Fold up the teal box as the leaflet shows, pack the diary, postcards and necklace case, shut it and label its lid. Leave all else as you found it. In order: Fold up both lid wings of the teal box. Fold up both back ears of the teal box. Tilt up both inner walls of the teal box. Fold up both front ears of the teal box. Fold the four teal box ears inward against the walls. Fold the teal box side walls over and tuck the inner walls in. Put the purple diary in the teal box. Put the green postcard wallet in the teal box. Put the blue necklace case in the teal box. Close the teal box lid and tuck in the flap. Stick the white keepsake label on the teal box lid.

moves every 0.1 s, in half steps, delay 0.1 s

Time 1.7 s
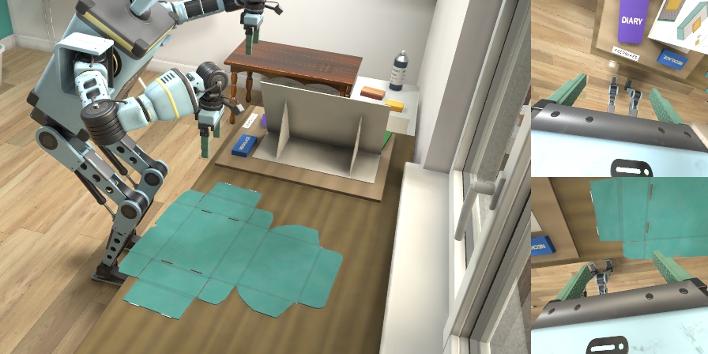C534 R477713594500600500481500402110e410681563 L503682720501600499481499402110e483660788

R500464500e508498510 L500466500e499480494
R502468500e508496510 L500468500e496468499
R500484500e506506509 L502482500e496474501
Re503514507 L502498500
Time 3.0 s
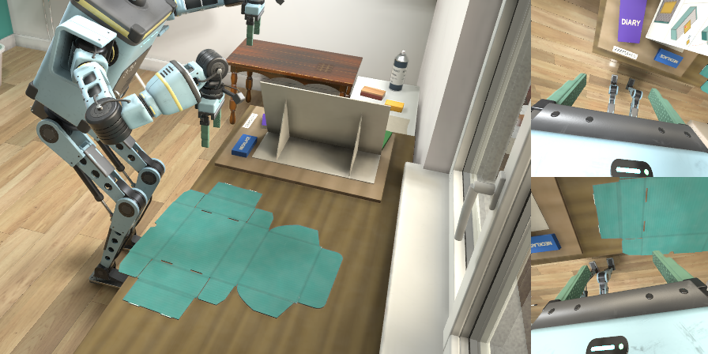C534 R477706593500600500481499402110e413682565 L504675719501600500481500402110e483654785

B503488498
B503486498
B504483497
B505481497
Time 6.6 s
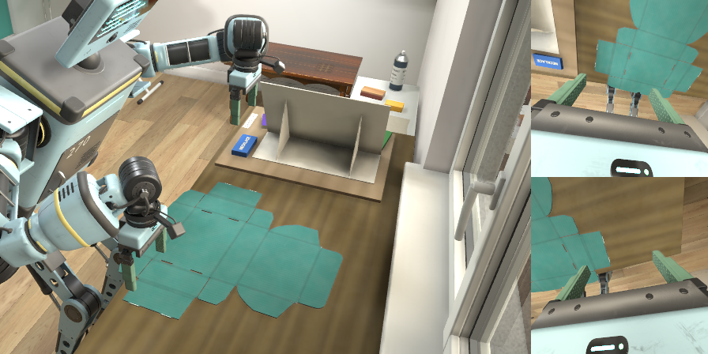C534 R456706453500600500467500406110e388682436 L500675574501600500467500406110e490654642

B505478496
B505480496
B504482497
B504484497
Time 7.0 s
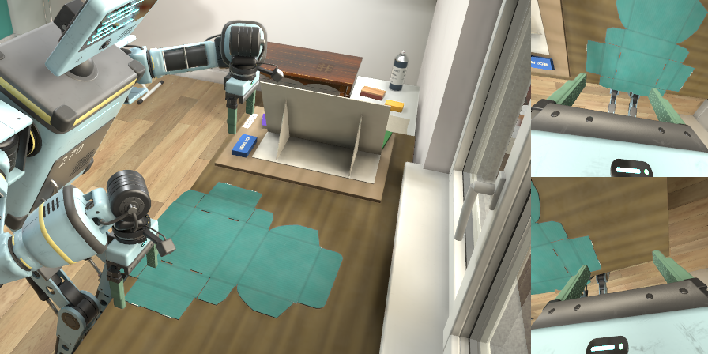C534 R453706443500600500466500406110e385682425 L499675563501600500466500406110e489654631

B503487498
B503490498
B502492499
B501494499
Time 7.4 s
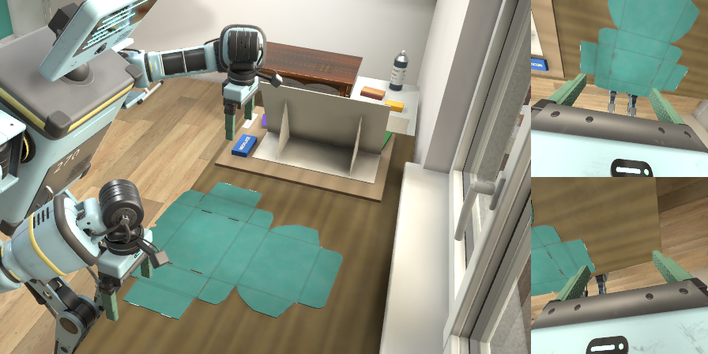C534 R452706436500600500465500406110e384682419 L498675556501600500465500406110e489654624

hold
hold
hold
hold
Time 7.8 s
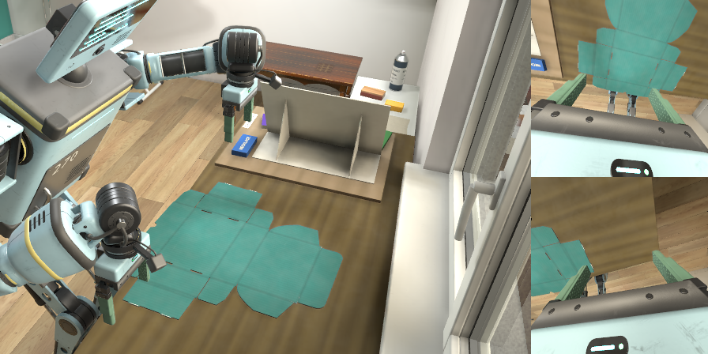C534 R451706434500600500465500406110e383682418 L498675554501600500465500406110e489654622

hold
R519510510500500500460e514496503 L514518503500500500460e500494512
R538520524500500500460e529492508 L533542510500500500460e495488526
R560532536500500500460e546486513 L552564516500500500460e494488531
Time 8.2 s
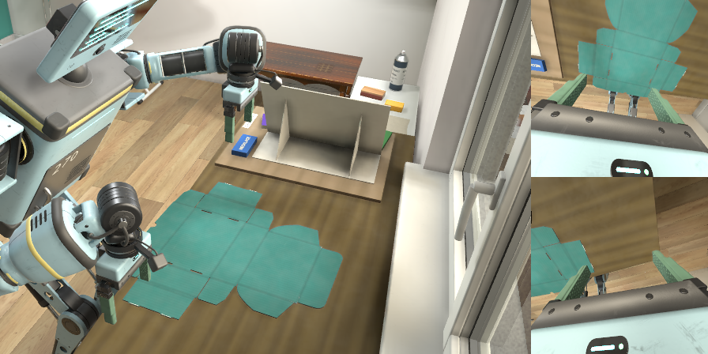C534 R452706435500600500465500406107e384682418 L499676554501600500465500406102e489654623

R573540542500500500460e556480517 L562576518500500500460e497502526
R577542543500500500460e563478522 L566582519500500500460e503524517
R579542544500500498460e568490529 L568584519500500500460
R581542544500500498460 L568582519500500500460
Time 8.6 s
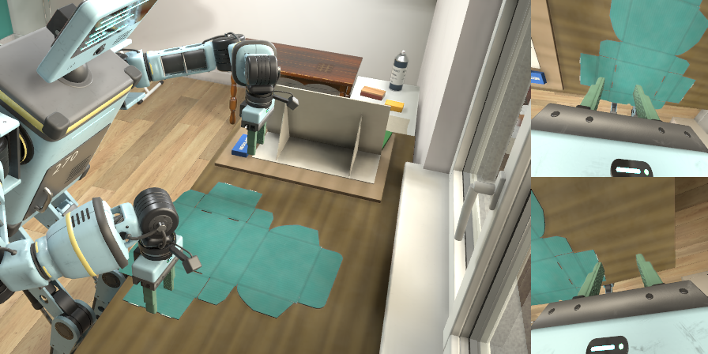C534 R467714443499600500465499406050e396678422 L511692558500600500465500406044e488655628

R579542546500500498465 L566584519500500500470
R579542546 L566584519
R579542546 L566584519
R577542545 L564580516
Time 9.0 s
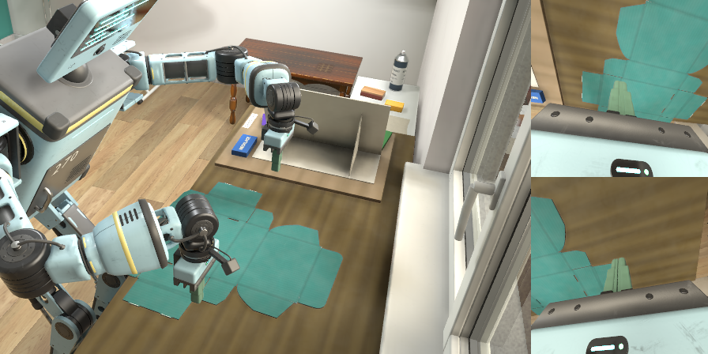C534 R484724453500600500465500406000e412680431 L526710562499600500465500406000e489664628

R579544544 L564582516
R577544543 L566582517
R575542545 L564582518
R562534536 L550564514
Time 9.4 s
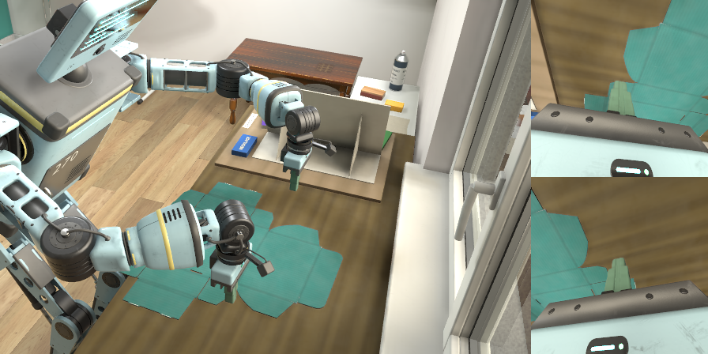C534 R501733462500600500465500406000e427683446 L541728566499600500465500406000e490673623

R544524525 L535544511
R522512512 L520522504
hold
hold
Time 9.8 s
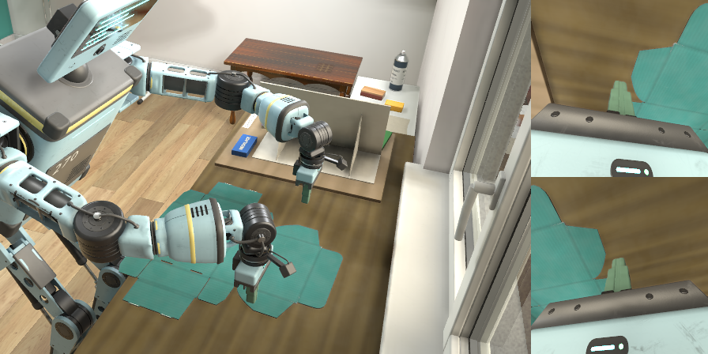C534 R511738468500600500465500406000e435684458 L549738568499600500465500406000e490679617

hold
hold
R502520500 L502518502
R502542500 L502538502
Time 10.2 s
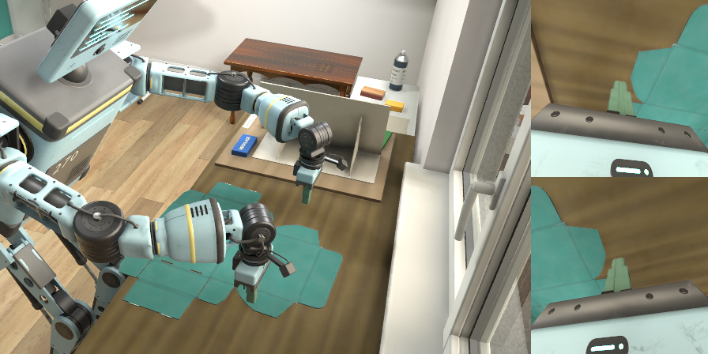C534 R511738468500600500465500406000e435684458 L549738568500600500465500406000e490679617

R502564500e504522513 L502558502
R504572503 L502564502
R503564507 L500556498
R504546509 L498542491
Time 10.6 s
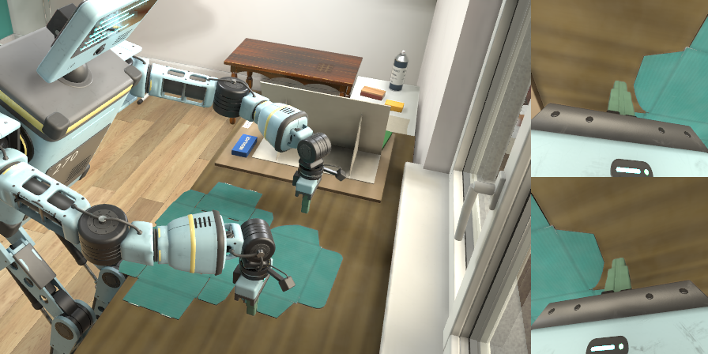C534 R512751468500600500465500406000e435689461 L550749569500600500465500406000e489684615

R507530518 L493528482
R510518524 L490518476
R512510531 L489508471
R512510535 L488508467e500498480
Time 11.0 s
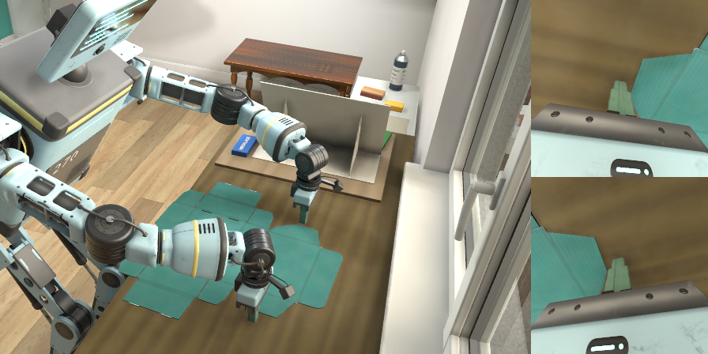C534 R513757471500600499465499406000e437691466 L549755566500600500465500406000e489687612

R510510530 L491508474
hold
hold
hold
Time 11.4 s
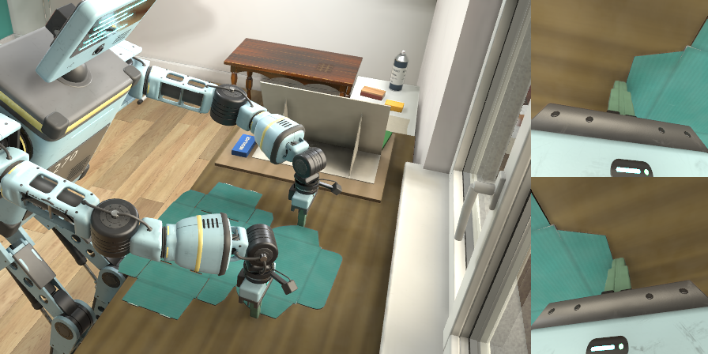C534 R514757474500600498465498406000e438691470 L547755562501600501466501406000e489687609

hold
R505510515504498499500
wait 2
R504494513 L497494493
R504478511 L497478493
R505458515 L496458487
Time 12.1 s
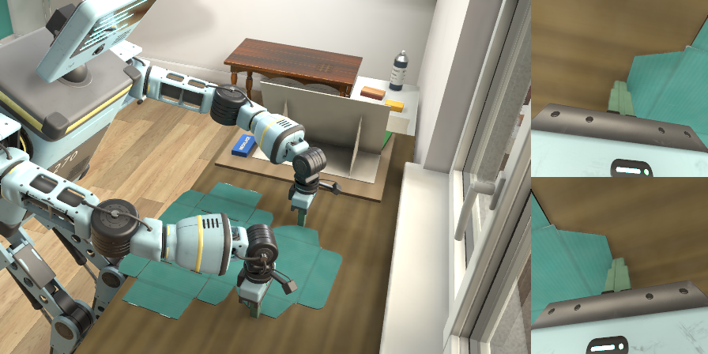C534 R514757474500600499465499406000e438691469 L547755563501600501466501406000e489687610

R503454517 L493454484
R495482493 L501482506
R488514467 L512514531
R490534470 L512536531
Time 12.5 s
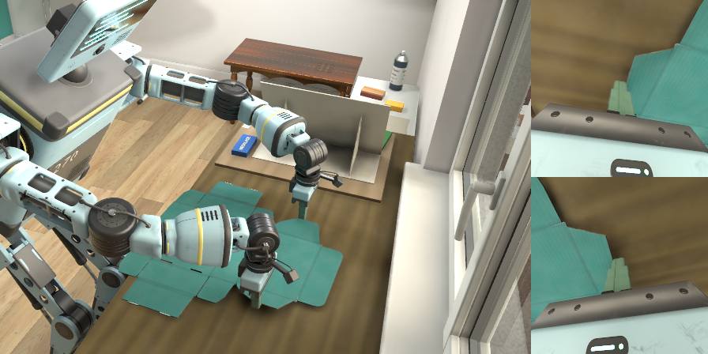C534 R514751474500600499466499406000e438689466 L547749563501600501465501406000e489684612

R499536494 L502536509
R506524520 L491524482
R510506530 L490504470
R510486524 L491486474
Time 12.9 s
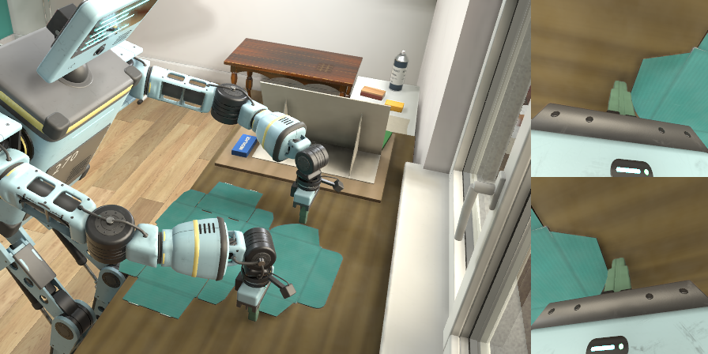C534 R513757472500600500466500406000e437692466 L548755565500600500465500406000e489687612

R507472518e507480503 L493472484
R509456526502500498500 L491458474498500500500e504472499
R513448539505500497500 L485450461494500501500
R518456554508498491500 L480456445488502500500
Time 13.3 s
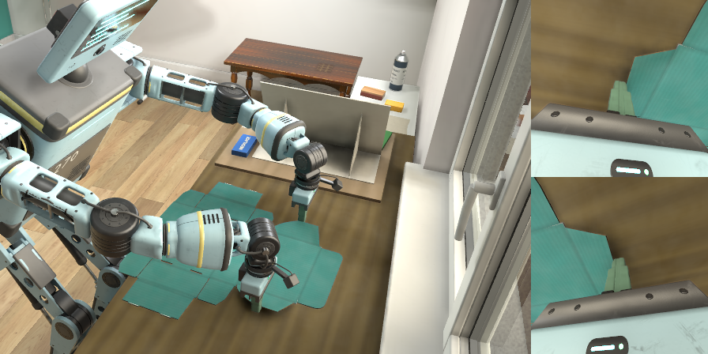C534 R515752476500600499465499406000e439689468 L547750562501600501466501406000e489684611

R520472565513498486500 L475474436482502499500
R521492569517498483500 L474492432476502497500
R523502559517498483500 L479502439476502497500
R520510555516498483500 L480510445476502496500
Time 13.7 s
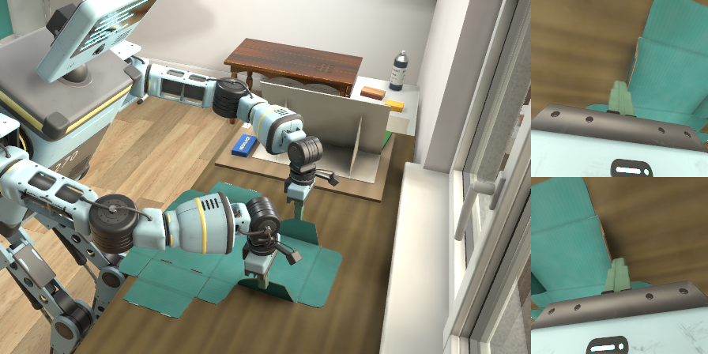C534 R519745487509599507466509406000e439687468 L543743550502599490465491407000e490682612

R519518552516498483500 L481520450476502496500
R515530541513498486500 L485530459480502496500
R512536533509498487500 L488536465486502497500
R508536522505500493500 L490534478492500500500
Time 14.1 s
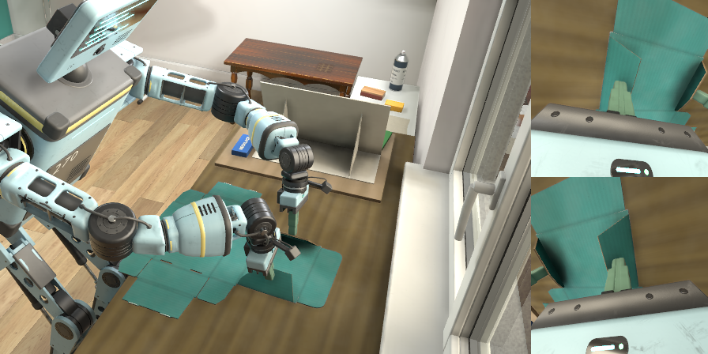C534 R523749498520596517469523408000e437693468 L539747539505596474463478410000e489687614

R506530513 L494530487e498508491
R503518505 L497520493e500502492
R500506500 L500506500
R490488490497500507500 L499488514506500503500
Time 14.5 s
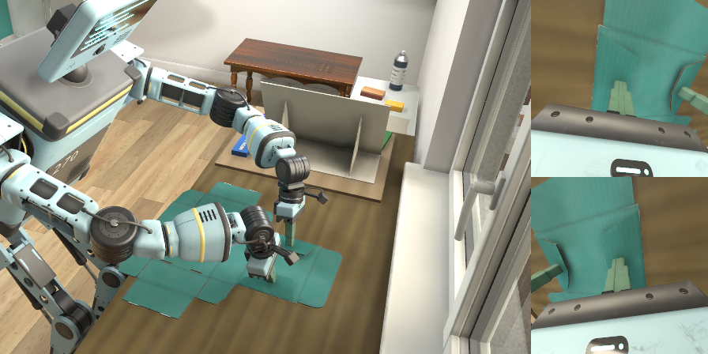C534 R524754501523595519470526408000e437696470 L538753536505595471463475411000e488690612

R476472477493500515500 L498470534515500507500
R462454462490502522500 L496452554522498510500
R450446454487502526500e501458472 L491446568526498511500
R438454450488500520500 L485456579523500508500
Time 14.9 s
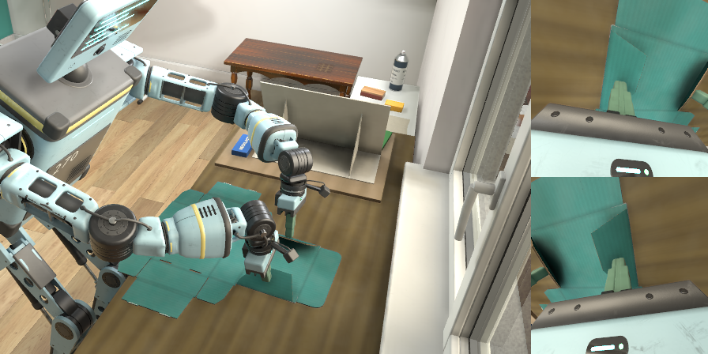C534 R519749497514598515467519407000e437692468 L537747543501598480465481408000e489686613

R428474448491500513500 L480474586518500503500
R421492446492500509500 L475490591512500500500
R418502448493500505500 L473502590508500500500e487490589
R418512450493500505500 L471512590506500499500
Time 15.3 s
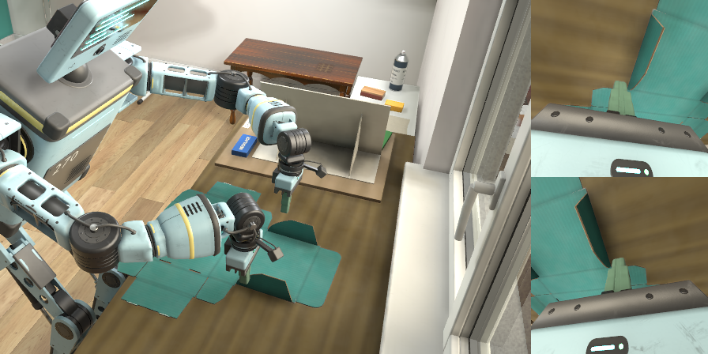C534 R505742486503600507466508406000e431690454 L533740560498600493465493407000e489681626

R421522453493500505500 L469520586506500499500
R426540461493500503500 L467540575506500499500
R436554472493500503500e451520460 L468554561507500497500
R461556489e473518483 L478554532
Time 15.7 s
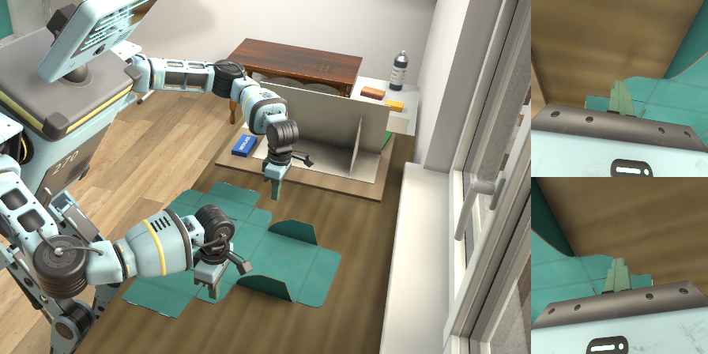C534 R487747476501600502466502406000e418693440 L526745579499600498465498406000e485681644

R487548504 L489548506502500500500
R503534517 L492532486
R509518526 L490516476
R512506531 L490504470
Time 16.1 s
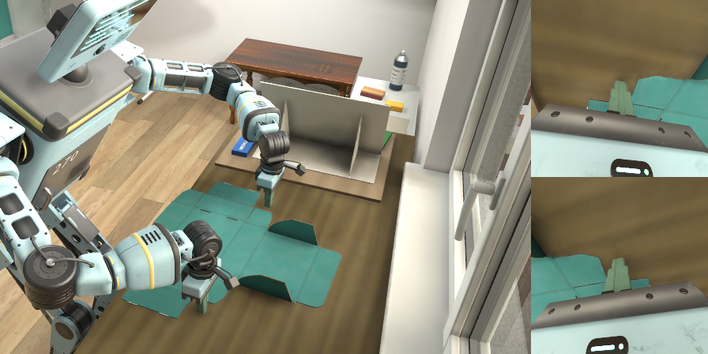C534 R482757476500600500466500406000e415697439 L523755582500600500465500406000e483685646

R512506535 L490504470
R509506526 L494504480
hold
hold
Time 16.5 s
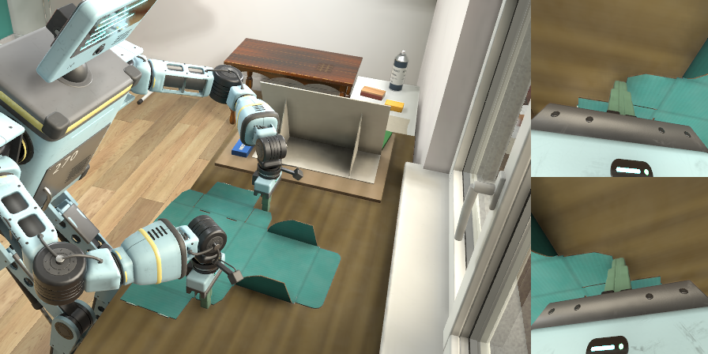C534 R484757480499600499465499406000e418698442 L521756578501600501466501406000e484686643

hold
hold
R516504489 L510504469
R531500463504500499500 L525502446e516500446
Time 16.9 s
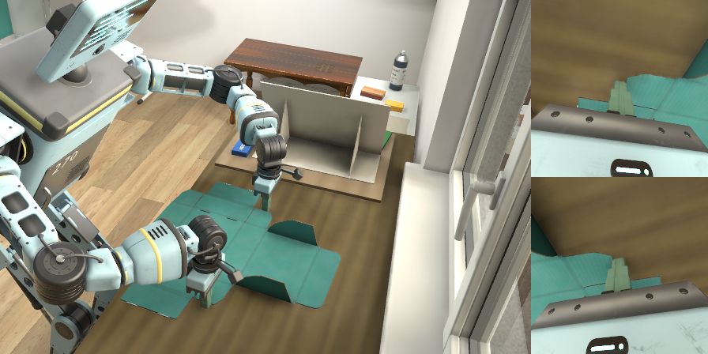C534 R484757480499600499466499406000e418698442 L521756578500600502466502406000e484686643

R547496434502502498500 L542498418e522498417
R554490421 L551492404e521500398
R548482432 L543486414e514498405
R537474456 L531478435498502500500
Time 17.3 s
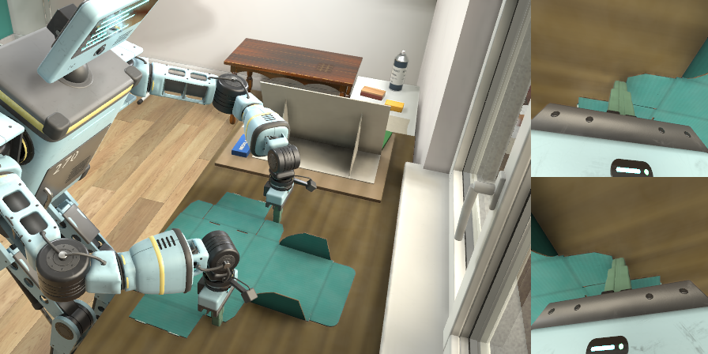C534 R493756464499600499464499407000e420695442 L531755562500600501466501406000e488686627

R525460488 L513460454
R513454507 L500454469
R500482492 L503482505
R489520463 L514520535
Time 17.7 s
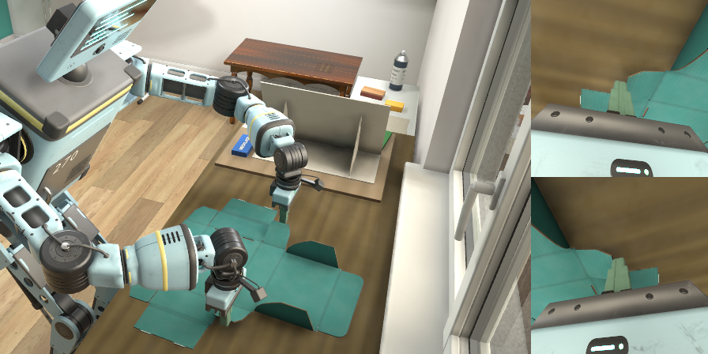C534 R497749460500600499465499406000e422691443 L533747555500600501465501406000e489683617

R489544463 L515544538
R498542491 L504544509
R507528518 L493528482
R510506530e514498513 L488506469
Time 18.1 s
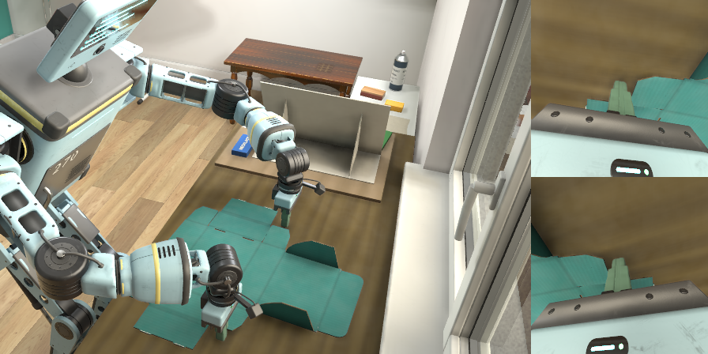C534 R495757456500600500465500406000e420694442 L535755560500600500465500406000e489687620

R509484528 L490486470
R508466520 L492468478e503480493
R511446529502500498500 L490446470496500501500e506468491
R516440546507500497500 L482438454
